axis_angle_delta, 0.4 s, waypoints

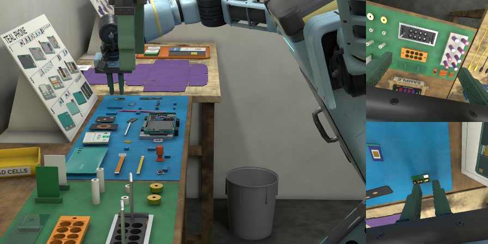R 623 -524 29, -1 -31 -95, 100 -1 -1, 19. L 451 421 322, 0 0 -100, 0 100 0, 110. Base. Camera 346 1258 477, 4 -95 -29, -100 -4 0

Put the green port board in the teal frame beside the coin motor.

right position: 0.2 0.3 -1.3; rotation: 0.20 -0.91 0.36 0.6
base: 0.0 0.0 0.0
